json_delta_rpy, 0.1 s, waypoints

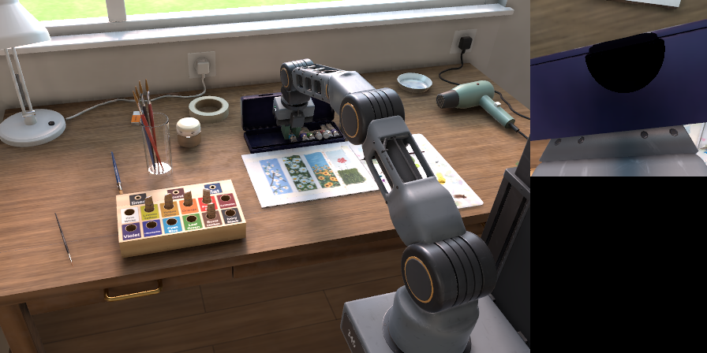R 117 -652 21, -1 -20 -98, -100 2 1, 17. Base. Camera 525 496 794, -23 -76 -61, -96 27 3

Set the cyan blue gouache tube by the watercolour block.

{"arm": {"position": {"x": 7.9, "y": 22.2, "z": 28.0}, "rotation": {"roll": -0.2, "pitch": 0.5, "yaw": 0.1}, "grip": 0.12}}
